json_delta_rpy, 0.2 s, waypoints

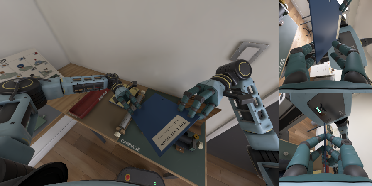R 304 -103 336, -67 69 -25, 15 46 87, 0, tips 18 -6 131, 19 6 131, -19 6 131, -19 -6 130. L 336 59 251, -69 -72 -3, -24 18 95, 30, tips 18 23 132, 19 -23 131, -19 -23 131, -19 23 131. Base. Camera 132 13 585, 67 11 -74, 16 -99 0

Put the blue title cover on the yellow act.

{"right": {"position": {"x": 0.2, "y": 0.1, "z": 0.1}, "rotation": {"roll": 0.1, "pitch": 0.0, "yaw": 0.0}, "thumb": {"thumb_x": 0.0, "thumb_y": 23.7, "thumb_z": -14.8}, "index": {"index_x": 0.0, "index_y": -34.9, "index_z": -27.9}, "middle": {"middle_x": 0.0, "middle_y": -34.5, "middle_z": -26.2}, "ring": {"ring_x": 0.0, "ring_y": 30.2, "ring_z": -21.1}}, "left": {"position": {"x": -2.5, "y": -1.1, "z": 1.8}, "rotation": {"roll": -0.1, "pitch": 0.1, "yaw": 0.0}, "index": {"index_x": 0.0, "index_y": -0.7, "index_z": -0.5}, "middle": {"middle_x": 0.0, "middle_y": -0.1, "middle_z": -0.1}, "ring": {"ring_x": 0.0, "ring_y": -0.1, "ring_z": 0.1}}, "base": {"forward": 0.0, "left": 0.2, "turn_left": 0.0}}
